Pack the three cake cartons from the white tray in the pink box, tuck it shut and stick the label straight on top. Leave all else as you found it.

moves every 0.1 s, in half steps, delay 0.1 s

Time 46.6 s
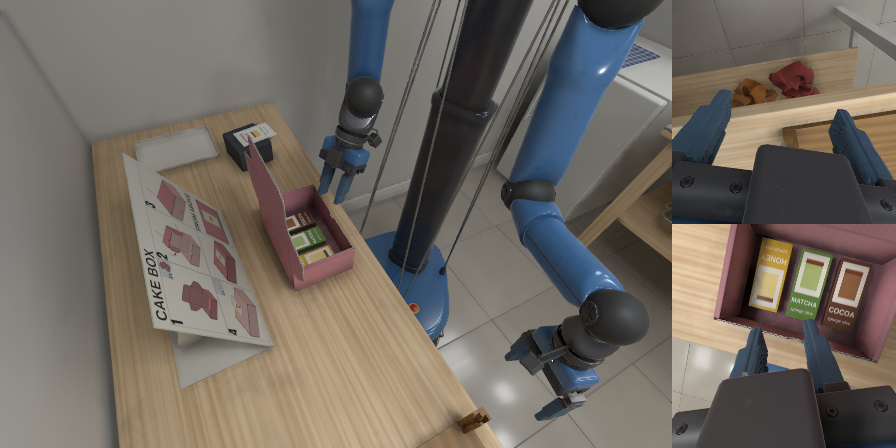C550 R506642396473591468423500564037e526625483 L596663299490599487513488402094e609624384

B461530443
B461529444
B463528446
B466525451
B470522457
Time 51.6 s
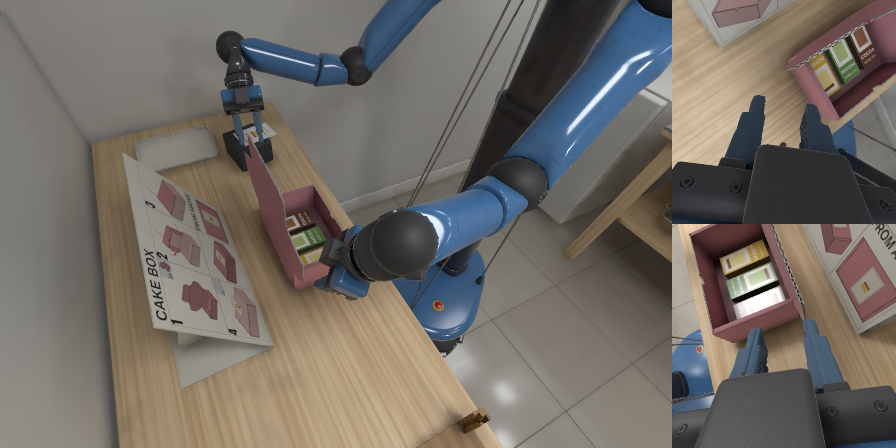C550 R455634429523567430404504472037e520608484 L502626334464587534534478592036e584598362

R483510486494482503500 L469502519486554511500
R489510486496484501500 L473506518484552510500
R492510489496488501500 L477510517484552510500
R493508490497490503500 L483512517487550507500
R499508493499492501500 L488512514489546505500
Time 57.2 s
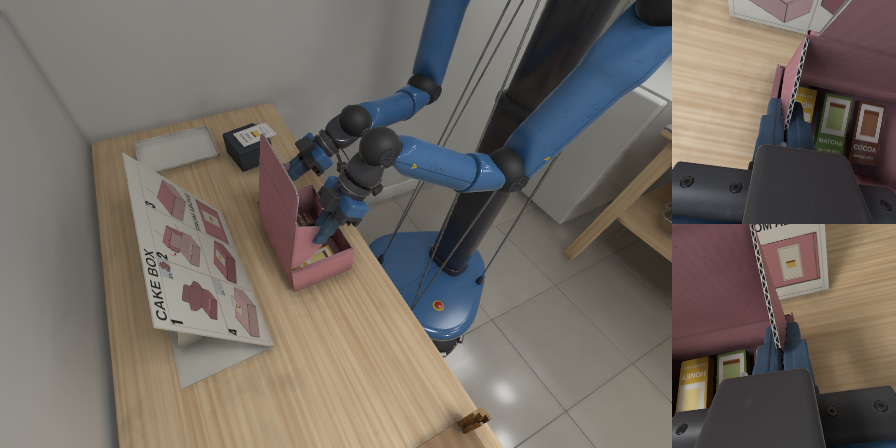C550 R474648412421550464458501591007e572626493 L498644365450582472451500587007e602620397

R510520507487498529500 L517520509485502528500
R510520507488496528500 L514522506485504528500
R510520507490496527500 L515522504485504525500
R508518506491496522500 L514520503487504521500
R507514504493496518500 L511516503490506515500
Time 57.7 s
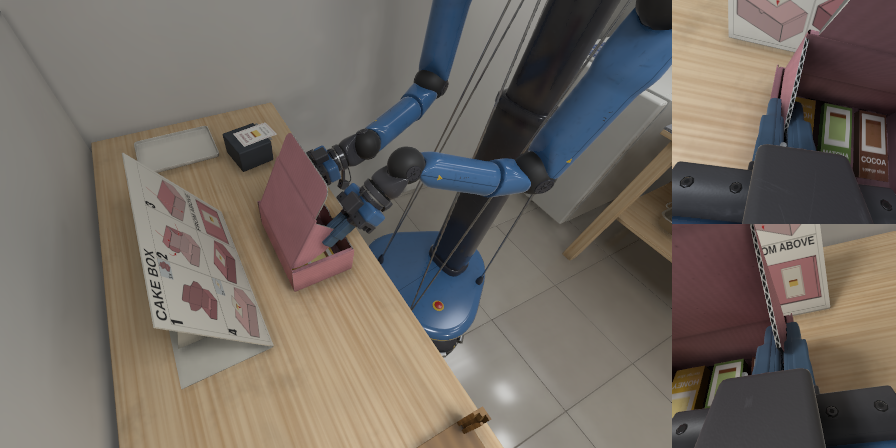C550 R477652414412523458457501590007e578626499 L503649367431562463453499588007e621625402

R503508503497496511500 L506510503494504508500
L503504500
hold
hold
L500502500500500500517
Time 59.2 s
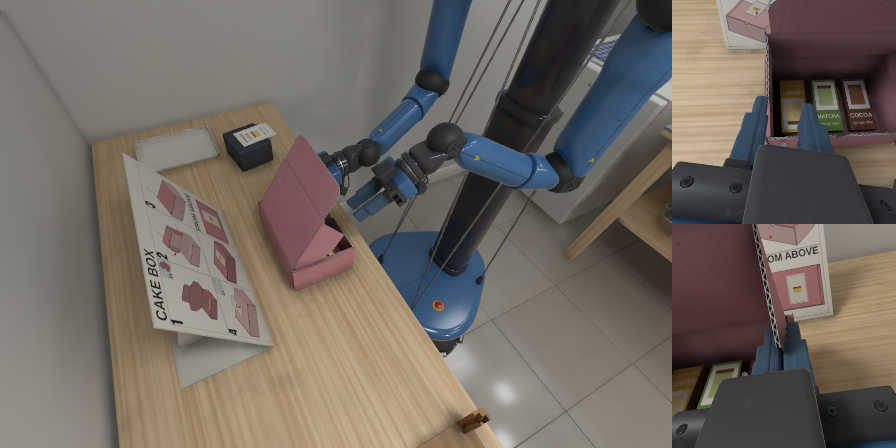C550 R478654414412514455454499589007e579626500 L517634379425558470474516595035e637626405

L477424545478552483504
L467426538478552483500
L457430530476550484505
L447440523476548481500
L439450520476548478500
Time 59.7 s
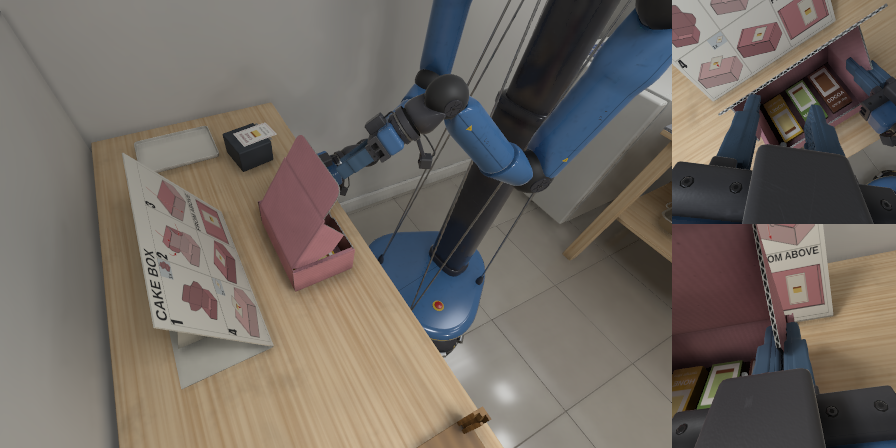C550 R478654414412514455454499589007e579626500 L509614390426567491523537590044e618625403

L432458516478548477500
L429466513479548476500
L431478509481548477500
L439492506482546478503
L455510505488542481500
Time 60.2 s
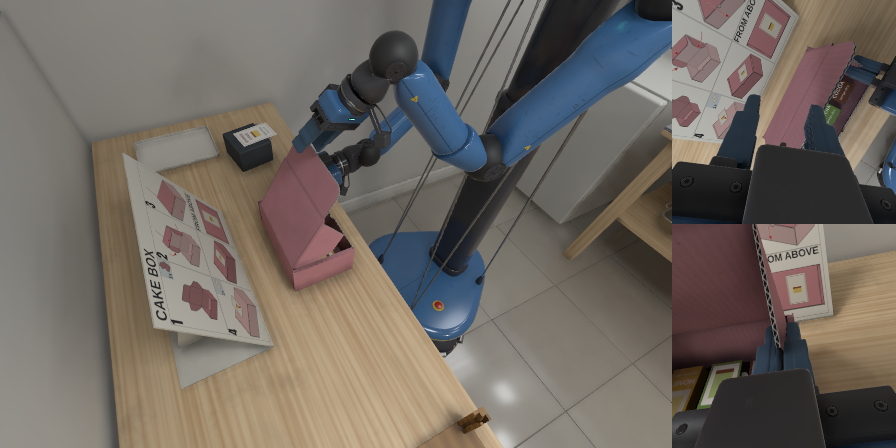C550 R478654414412514455454499589007e579626500 L490605393442581507567543560044e586612398

L472524505493534484500
L489538503497520491500
L503550503499508496506
L521552510
L534548518501500499509
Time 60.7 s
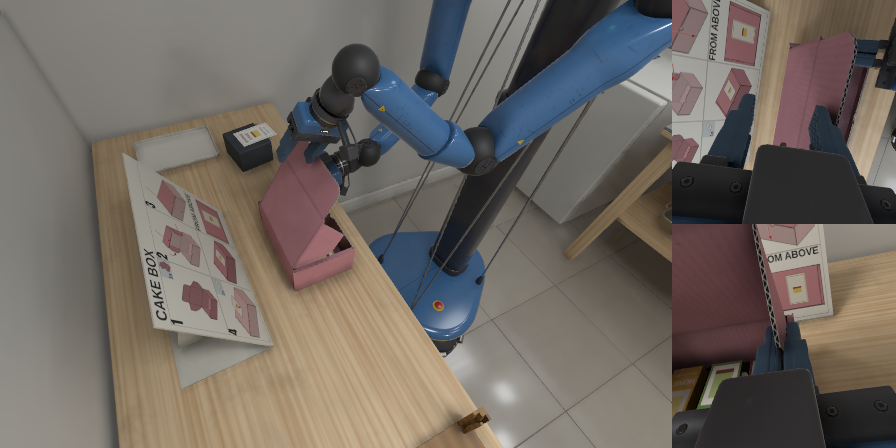C550 R478654414412514455454499589007e579626500 L486615395454587514583537542053e578607396

L532552516503500497500
L522564512504500493503
L504570504504498490500
L490570496507498487487
L483564491509500483500
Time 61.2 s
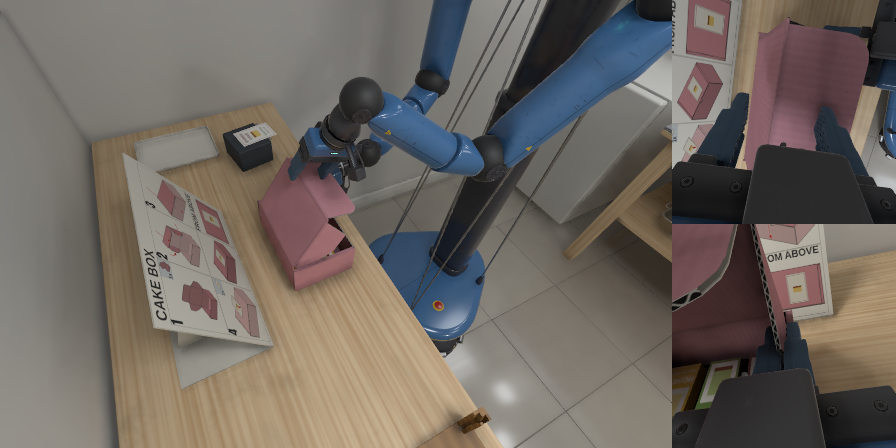C550 R478655414412514455454499589007e579626500 L491630397458589517585531543064e586612398

L479556490509500483473
R500500500 L479540490507500487500
L482528490503498492500
hold
L497514497501500499497
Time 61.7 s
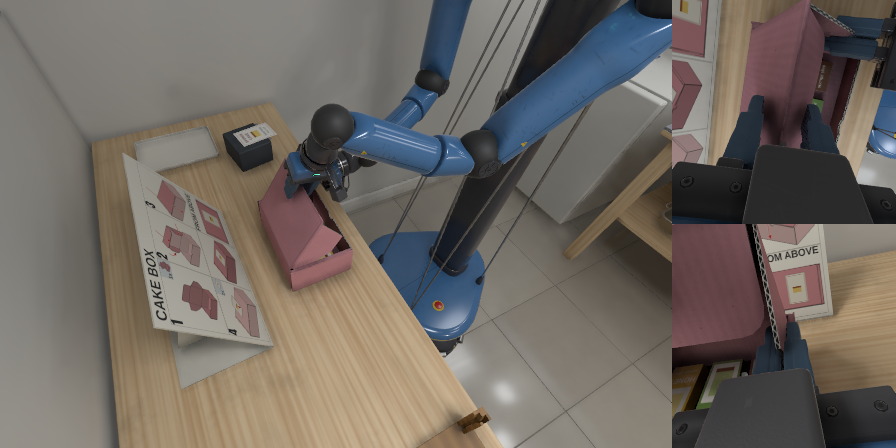C550 R478655414412514455454499589007e578626500 L486639395469592523587519545038e580608395

L500510500501500499500
L503510500
R500500500500500500512
hold
R501498501
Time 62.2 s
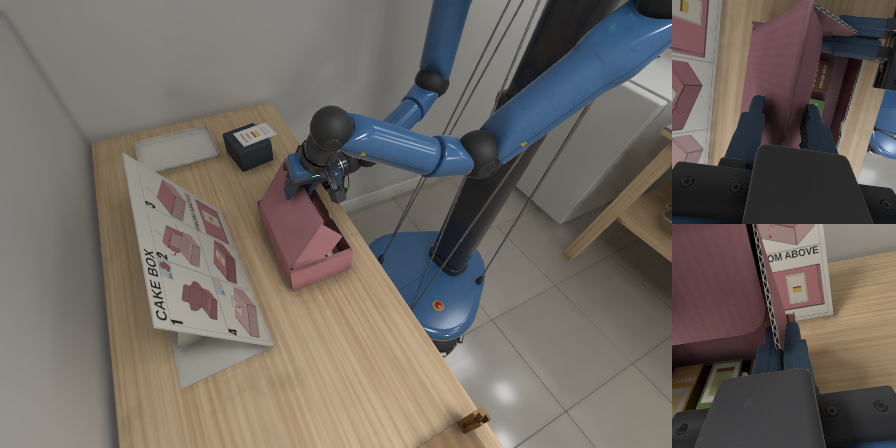C550 R478655414412514455454499589007e579626500 L485640395468592523587519545036e580608395

R508496506
R522498512
R538496519
R548492526
R552484533 L503512500497500506500
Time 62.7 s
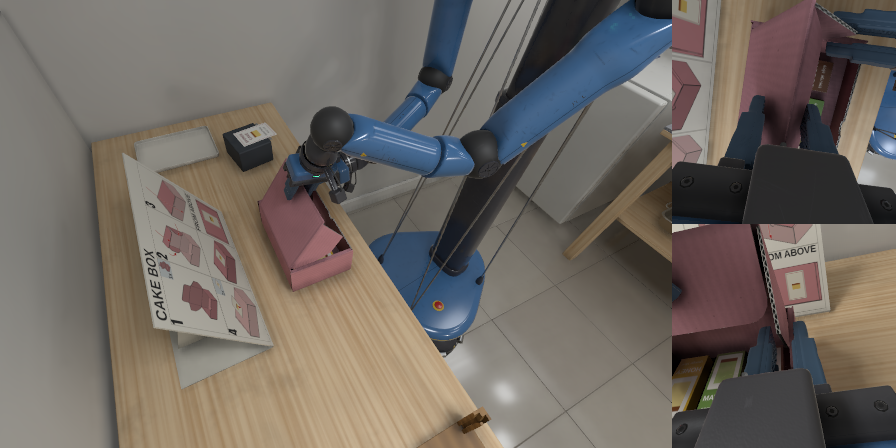C550 R484653418412514455454499589019e582625504 L486640395468592523587519545036e580608395

R550478540 L506518503493500513500
R540472545 L511524506488500522500
R526468541 L515528507485500528500
R516474531 L518534510485500531500
R510484521 L517534509484500532500
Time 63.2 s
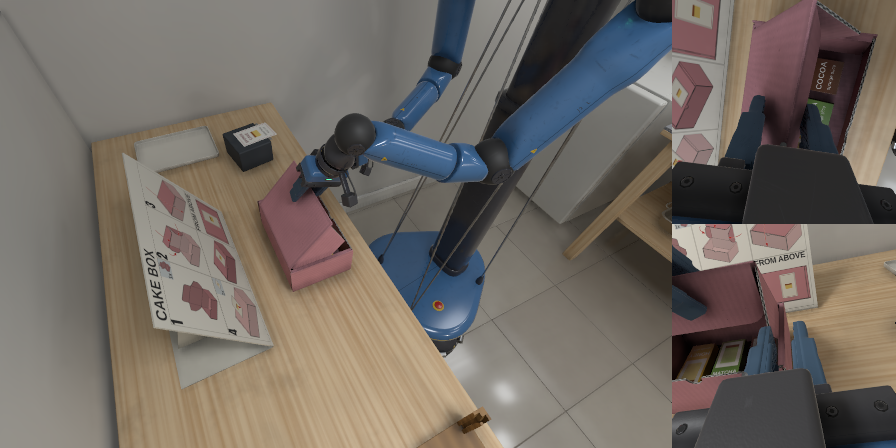C550 R495646429412514455454499589019e590621518 L489645396452586514582539541036e590615398

R503492509 L515536507484500532500
R499498501 L513536507485500531500
L511534506487500529500
L510532504487500527503
L507522504
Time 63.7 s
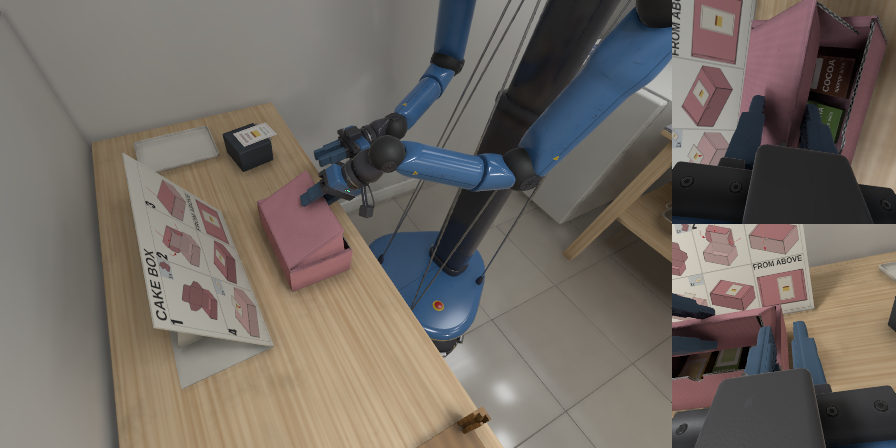C550 R496645431412514455454499589019e593620521 L492653398428570503567567533036e611623403

L507512504501500499507
L507504504507500485500
L510502504513500473503
L511500506516500468500
L514500506516500468504
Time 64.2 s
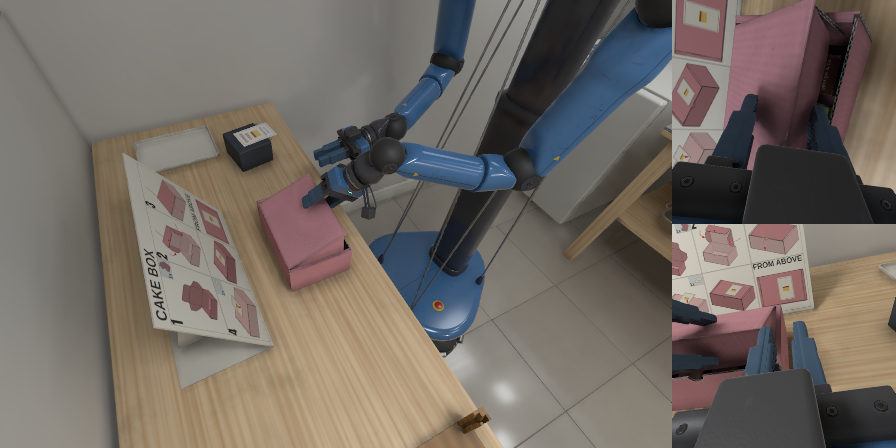C550 R496645431412514455454499589019e592620521 L495655399436576507573558536049e612624403

L515500507516500468500
L515498507515500466503
L513498507516500468500
L511500506515500472500
L511508506509500483500
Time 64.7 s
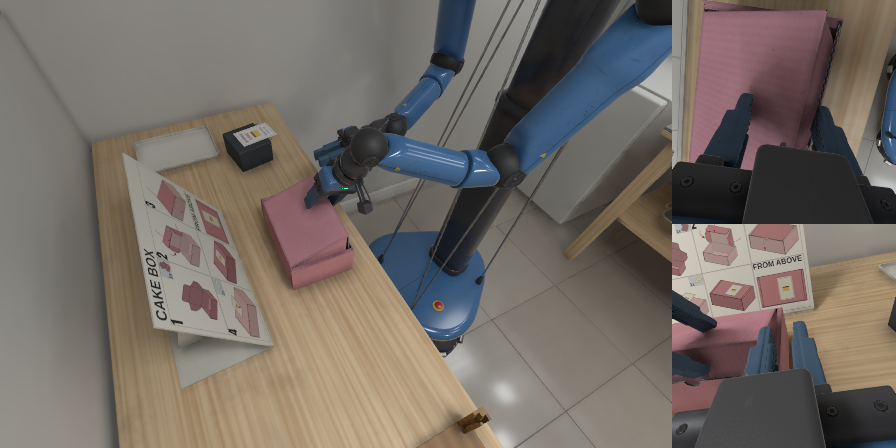C550 R496645431412514455454499589019e592620521 L498655401460590519586529543057e600620400

L514520506503500492500
L515532507500500497500
L511538506500500500497
L507534504501500499500
L504526501501500496500
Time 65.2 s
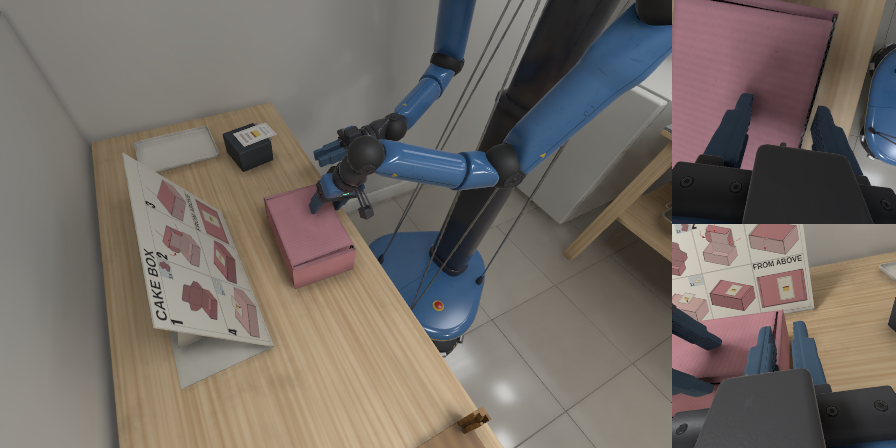C550 R496645431412514455454499589019e592620521 L501661403465591521587523543057e600619400

L500516500
L500508500501500499500
hold
hold
hold
hold
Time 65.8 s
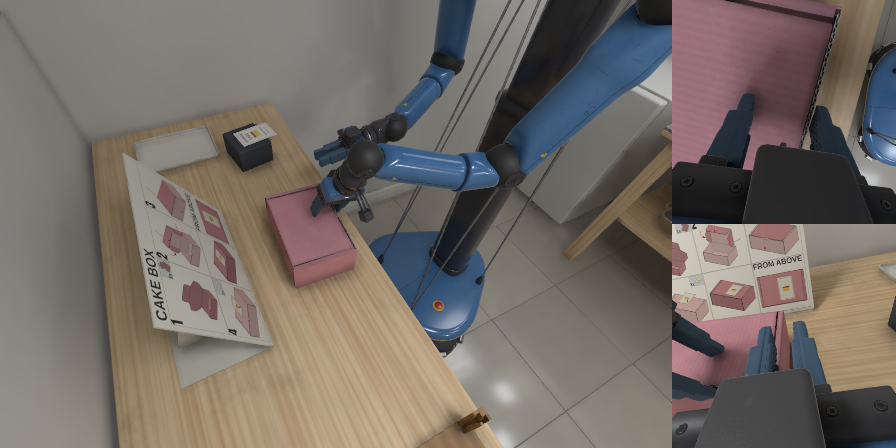C550 R496645431412514455454499589019e592620521 L502663403466591522587522544054e600619400

R487502507496506493500 L500496500
R473502515492512486503 L500482500
R456502526488520476500 L497468500
R446504536486526466506 L499460501500500500497
R437504541485528462500 L500458500500498500500
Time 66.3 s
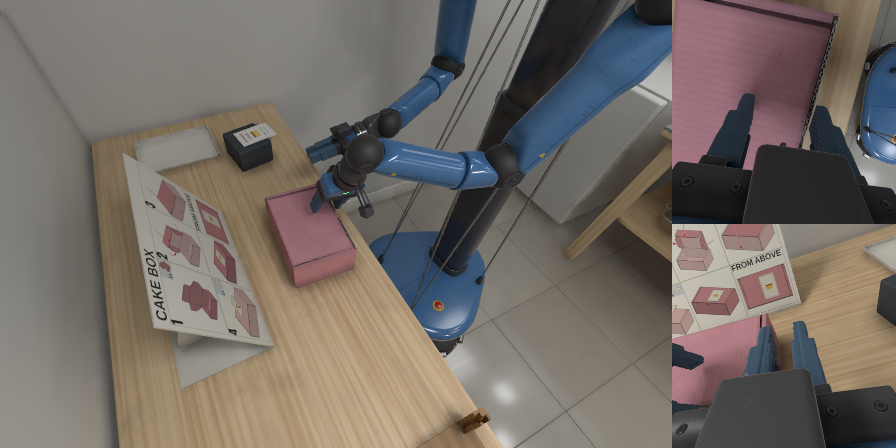C550 R488646435410523464466512593021e593621518 L501658403467592522587521544054e599619400

R430506546484528457500 L499460499501494499491
R430506551484526454500 L493466498503490497500
R434508553484520452505 L487474496506486497481
R444508560478510452500 L483478494506482497500
R454504567471504456500 L478480491507478496471
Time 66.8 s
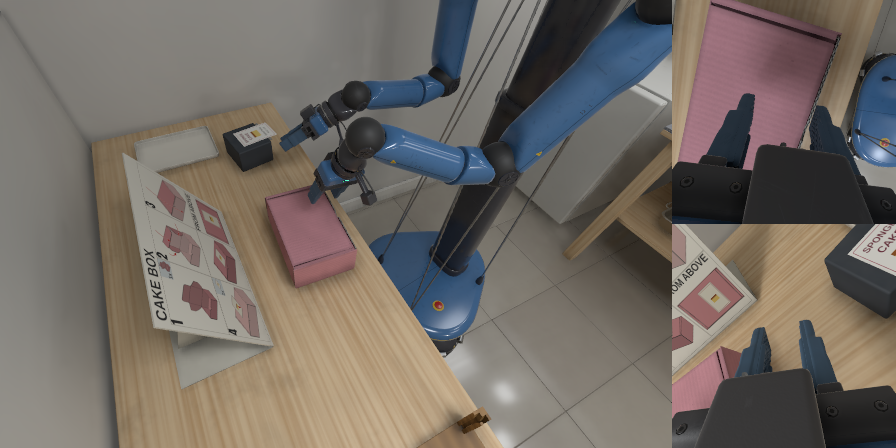C550 R470647449420556477497534594030e587625502 L500649402466592522583518552049e596618400

R469502577462500461500 L472482491507478496500
R482502587457498467505 L469484488509478497489
R491504592452494474500 L466486488509476497500
R496506593449494482500 L463488485509476497494
R498506593449494488500 L463490485507476496500
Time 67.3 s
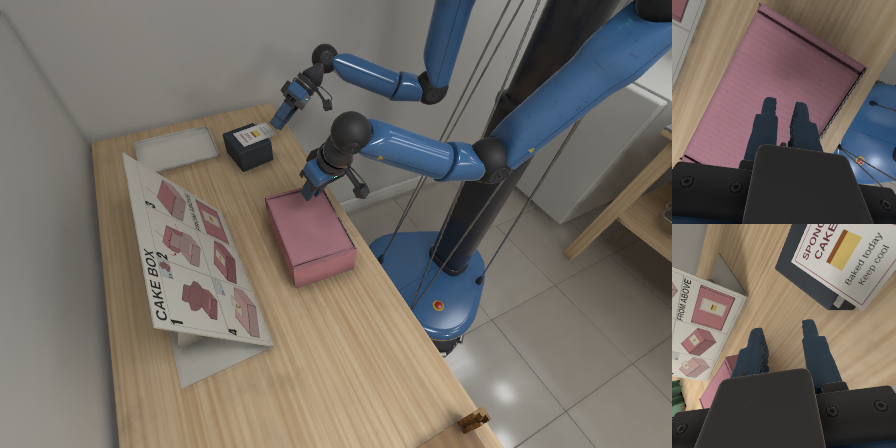C550 R463649472441564451510566574035e577626494 L491645399465591521570511570010e589614398

R498504593448492492500 L465492484507476496500
R497504592445492495500 L466494485509476497500
R491506589445490495500 L468496487507478499500
R485508568449490494500 L472496488506480497500
R480510542453488492500 L473496490506482497503
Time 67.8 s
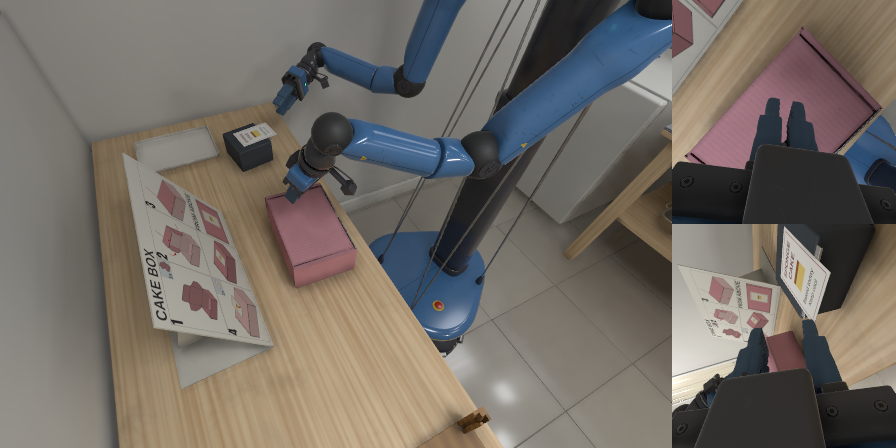C550 R462650497450534420510594533035e561625500 L482643395463591520554503584010e581609396

R481508518465488492500 L480496491504486499500
R486504503477492494500 L485496493503492500500
R496502496487496496500 L492498494503496500496
hold
R501500499
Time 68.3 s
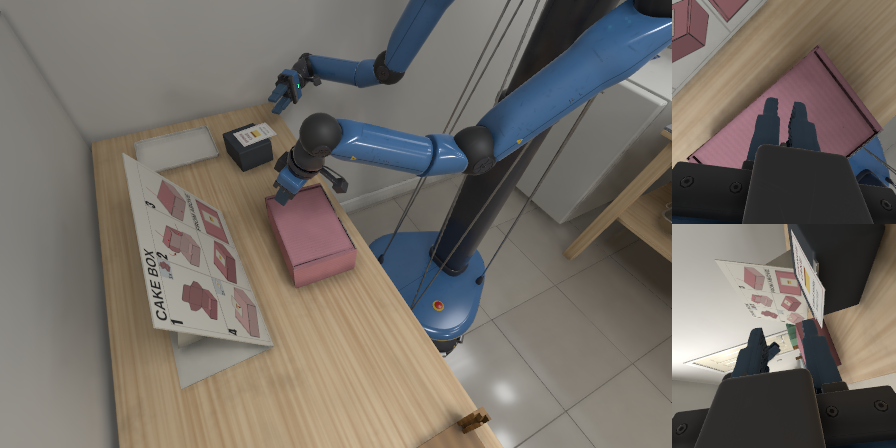C550 R458652500458515410514599510035e548621511 L477643393463591519545500589013e577605395

hold
hold
hold
hold
hold
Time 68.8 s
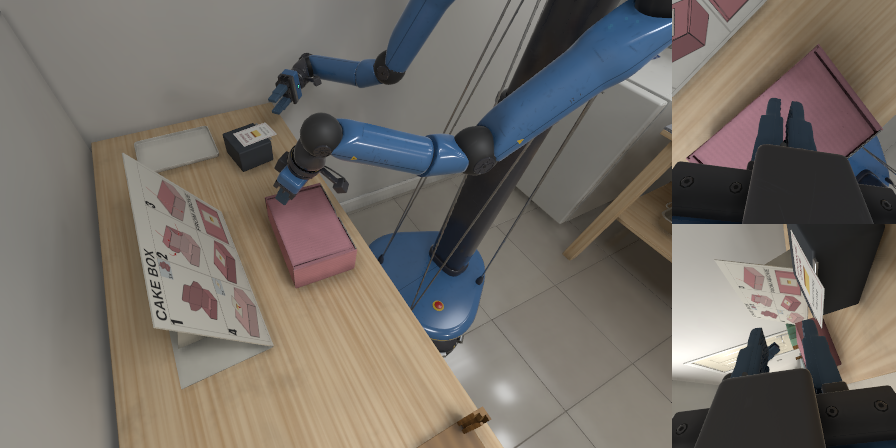C550 R458652500458515410514598510035e547621511 L478643393463591519545500589008e577605395

hold
hold
R499512496
R497526489
R496538482
R493542479500498500500
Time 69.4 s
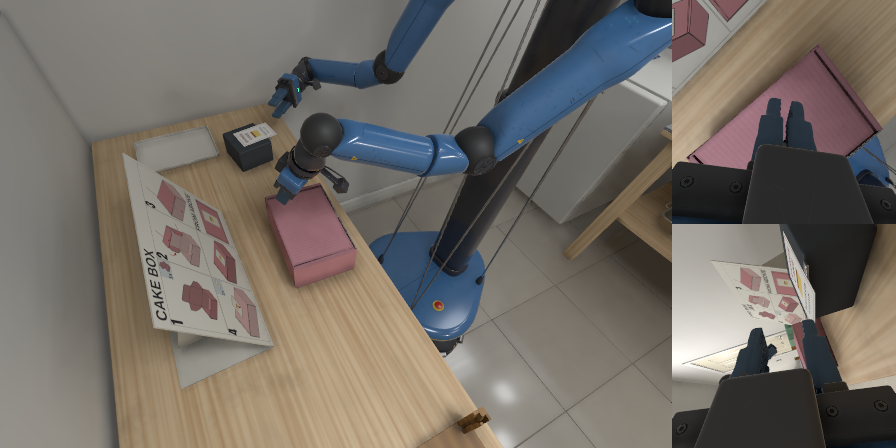C550 R458655498458515410514599510035e547621511 L478643393462591519546500589008e577605395

R492534477
R490520479
R492512477
R490506476
R490504476
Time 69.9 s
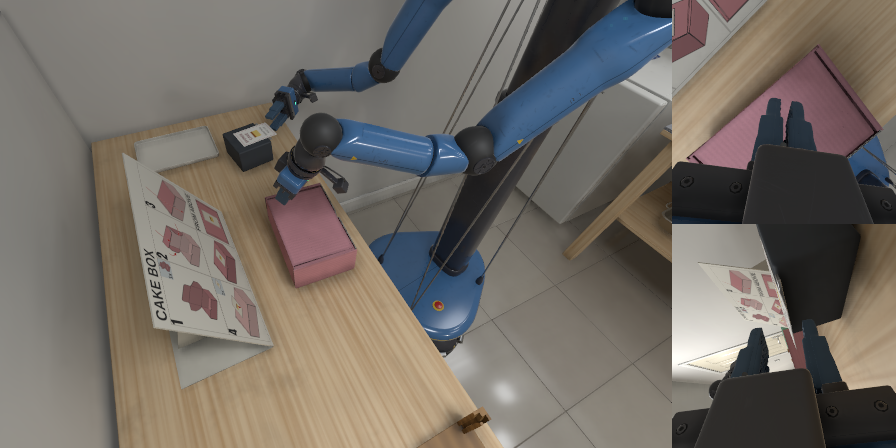C550 R456662492459515410514599510035e543620510 L478643393463591519546500589008e577605395

R492502480
hold
R500500497
R500500500500500500465
hold
hold
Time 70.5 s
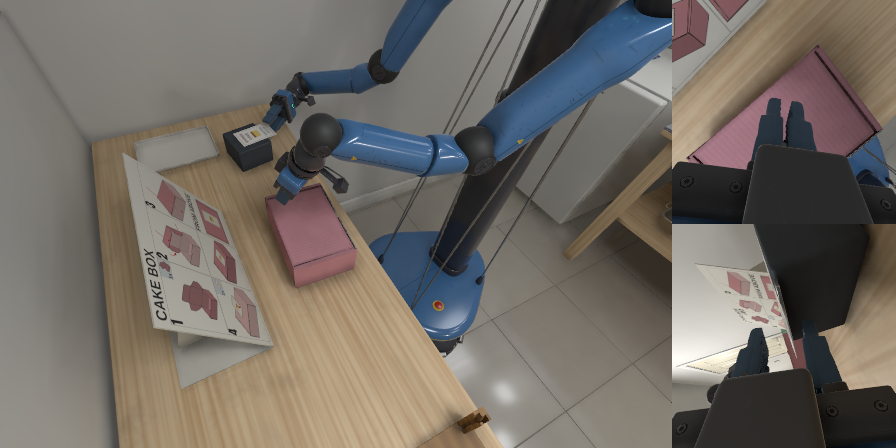C550 R454663489459515410514598510035e543620509 L478643393463591519546500589008e577605395

hold
hold
hold
hold
hold
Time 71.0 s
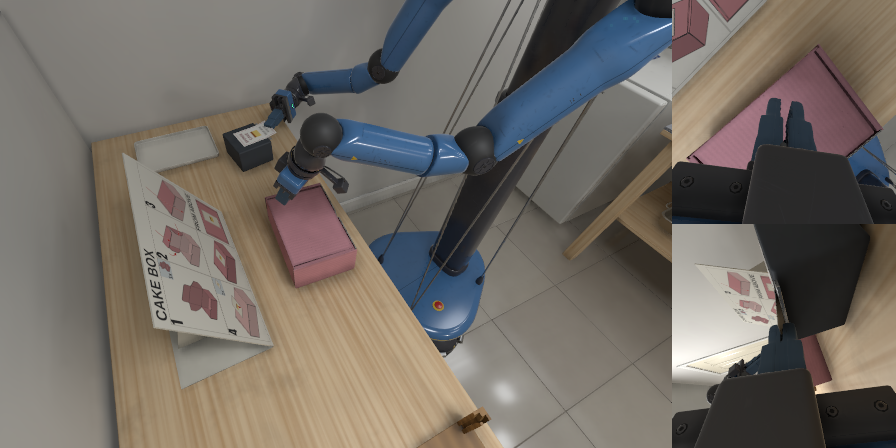C550 R454663489459515410514598510000e543620509 L478643393463591519546500589008e577605395

hold
hold
R501484501
R501468501
R504458501
R504454501
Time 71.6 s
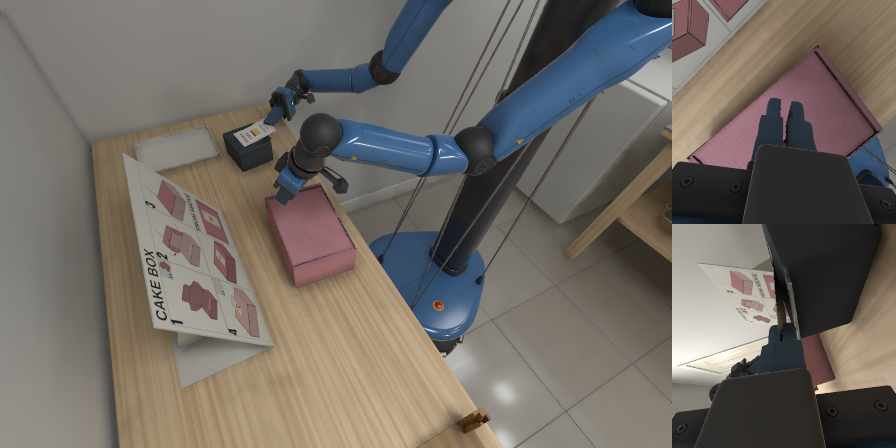C550 R454660489459515410514598510000e544620508 L478643393463591519546500589008e577605395

R504454501
R503452497
R505452482500504500500
R508456462500508500500
R511464437500512497500
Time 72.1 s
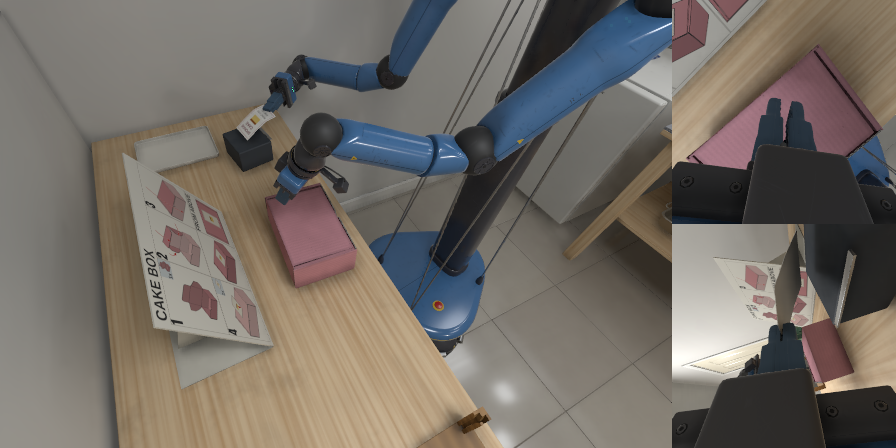C550 R455647487458516411514598511000e550623505 L478643393463591519546500589008e577605395

R514472417503514494500
R516480407506514494500
R517486406506512494500
R520490406506512494500
R520492406506514494500
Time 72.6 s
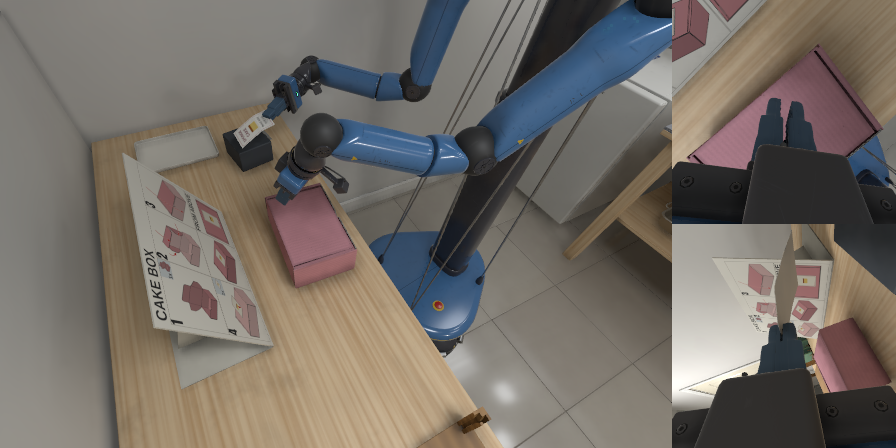C550 R459640465449522417520597513000e567626495 L478643393463591519545500589008e577605395

R521494407506512494500
R523496406504512496500
R526498406504510496500
R530500407504508496500
R538500410503508497500
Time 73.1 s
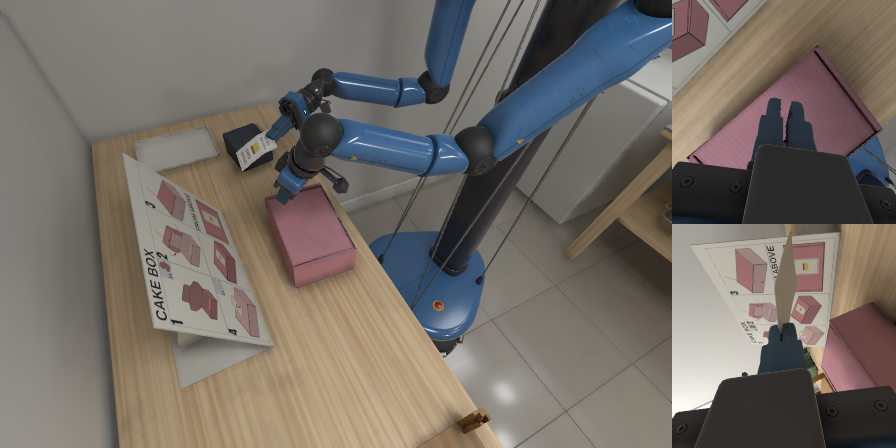C550 R465638439441529425527595515000e579626495 L478643393463591519546500589008e577605395

R547502416500506500500
R558504422500504500500
R566506428
R573508432497500500500
R576508435494498500500
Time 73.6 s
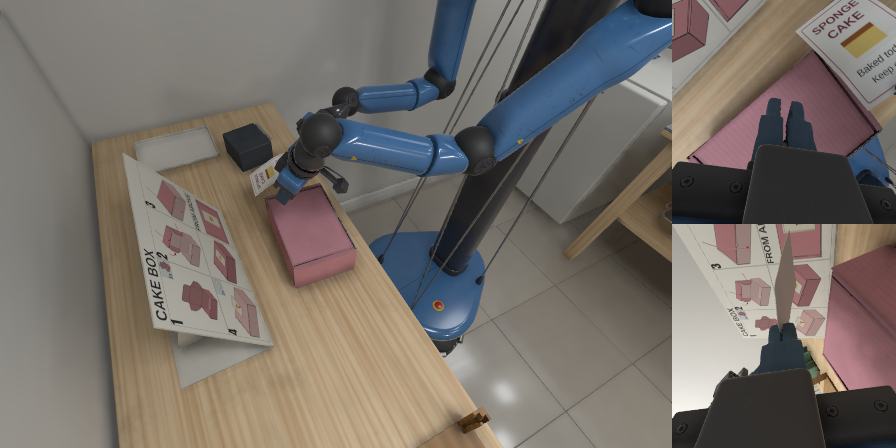C550 R479639417437530429529595515000e584625500 L478643393463591519546500589008e577605395

R573510440496494499500
R564508449499492496500
R549508461497494494500
R532506475499496496500
R516504488500498497500
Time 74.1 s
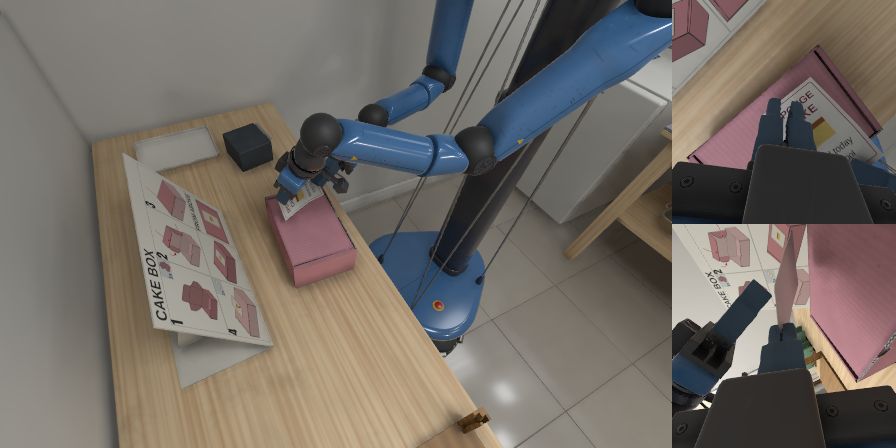C550 R497641402440529425530594513000e584625506 L478643393463591519546500589008e577605395

hold
hold
hold
R501514499500498500500 L501516501500498500500
R501528499500496500500 L501532501
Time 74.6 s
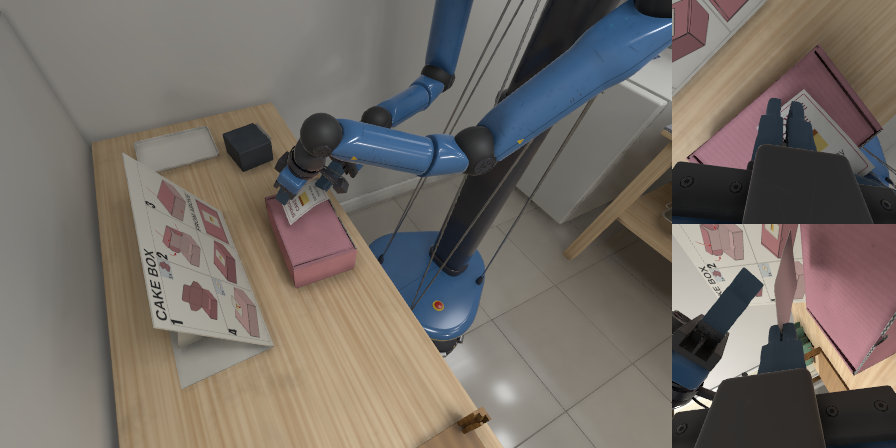C550 R499642401441530425531594513000e584625507 L478643393463591519546500589008e577605395

R501536499500496500500 L503542500
R501536499 L503544500
R501534499500498500500 L503542500
R501530499 L501538501
R501524499501498499500 L501532501
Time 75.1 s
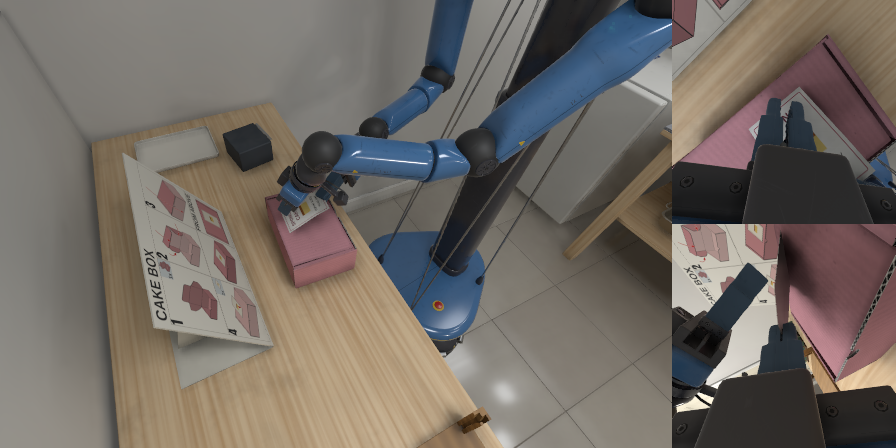C550 R499651400443530423531594514000e584625506 L478653393462591519545500589008e579607395

R500518500 L501526501
R500510500 L500520500
L500516500
L500514500
L501516499
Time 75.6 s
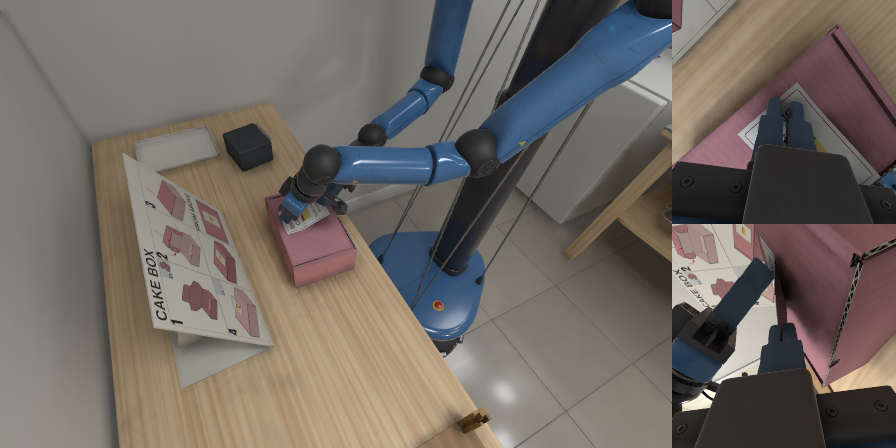C550 R499655400444531423531594515000e583625505 L478660393462591519545500589008e579607395

hold
R501498501499500501510
hold
hold
hold
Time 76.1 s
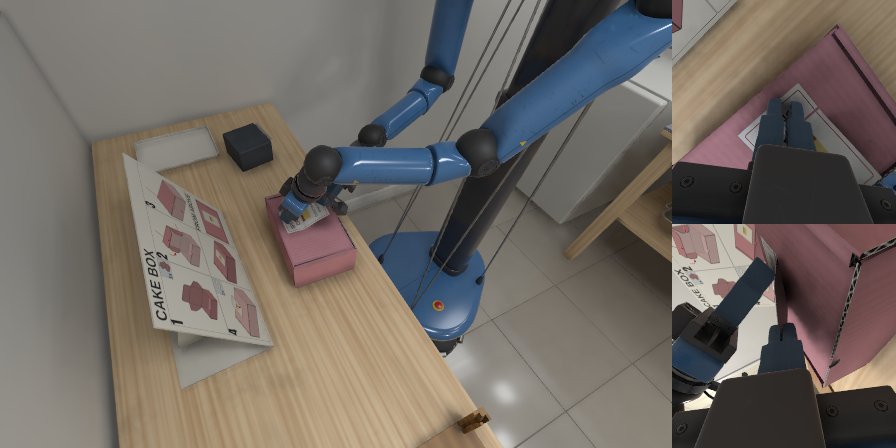C550 R499655400444530423531594514000e583625505 L478660393462590519545500589008e579607395

hold
hold
hold
R501494504
R507488513
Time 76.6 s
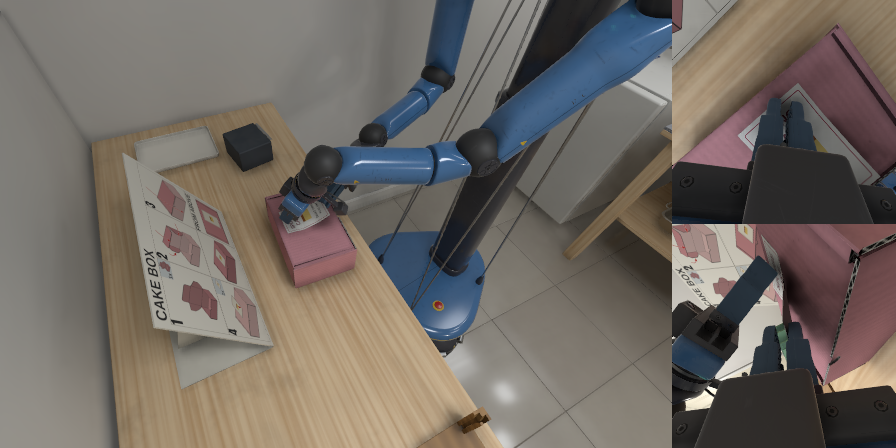C550 R500655400444530423531594514010e583625506 L478660393462590519545500589008e579607395

R515486524
R521482530500500500503
R522478534
R522474537500500500515 L500512500
R522462543 L501502499
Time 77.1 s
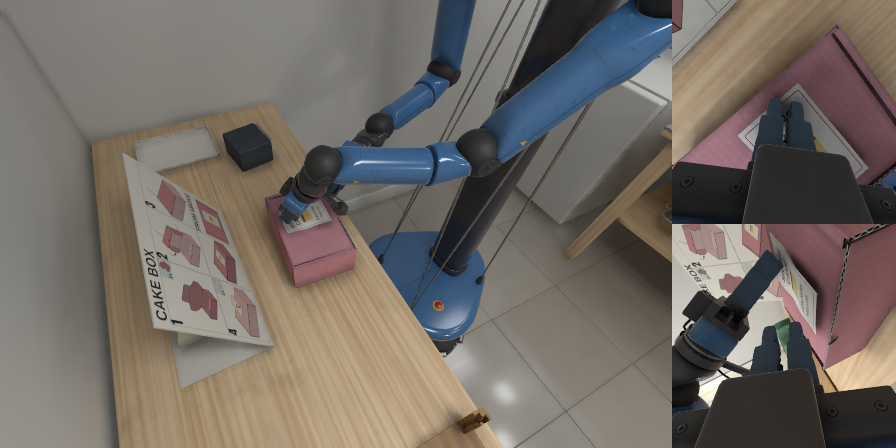C550 R504650407444530423531594514013e589623512 L478660393462590519545500589008e579607395

R520450547500500500510 L503490500499500499508
R520446547 L514482506
R522450543500500500504 L528480512500500500521
R518462533 L542488518
R511476523 L548494521501500501531
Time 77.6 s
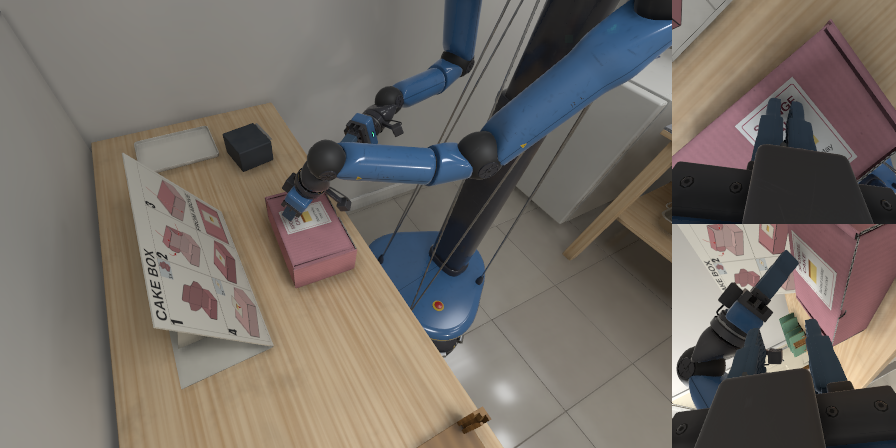C550 R510638420444530423531594515040e601618520 L481658394462591519545500589008e582610396

R504488510 L545502521
L538506516
L520512509500500497500
L507520504
L501520501
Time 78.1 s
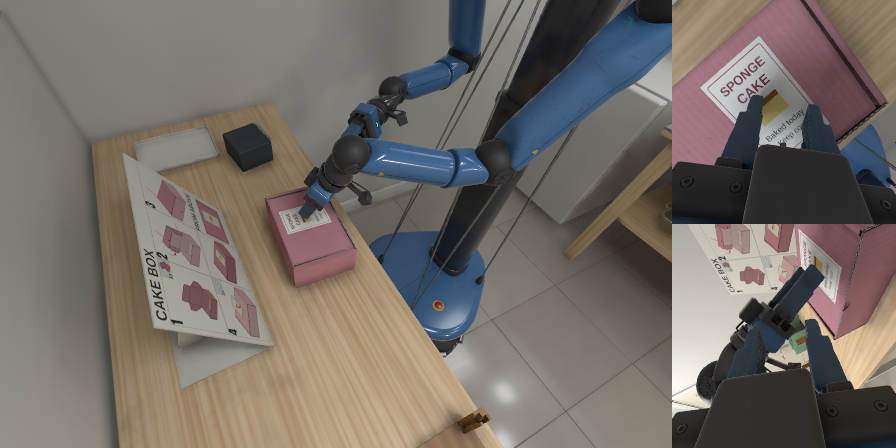C550 R512634423444530423531594514040e604616521 L492658399462591519544500590039e592616399

L500516500501500499500
L500512500
L501516499
hold
hold
